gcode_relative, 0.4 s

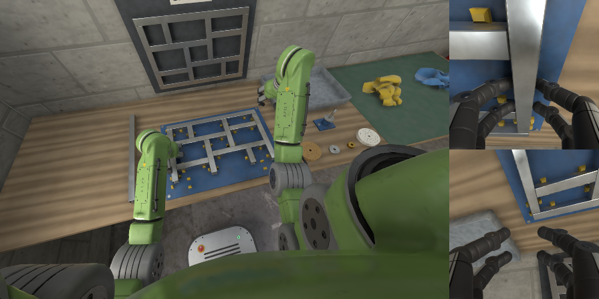R 585 -335 180, 44 -13 -89, 27 96 0, 35, tips 18 -25 146, 18 26 146, -18 25 146, -18 -25 146. L 528 115 22, 40 0 -92, 1 100 0, 24, tips 18 20 146, 18 -20 146, -18 -20 147, -18 20 147. Base. Camera 125 -18 663, 49 -13 -86, -25 -97 0

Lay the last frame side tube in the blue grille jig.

T1 G91 G1 X0.0 Y0.0 Z0.0 A0.0 B0.0 C0.0 S34.2
T2 G91 G1 X8.1 Y12.6 Z41.7 A0.0 B0.1 C0.5 S35.3
T2 M100 (thumb) 0.0 4.9 -0.1
T2 M100 (index) 0.0 -4.9 1.2
T2 M100 (middle) 0.0 -4.1 -0.1
T2 M100 (ring) 0.0 6.7 0.3
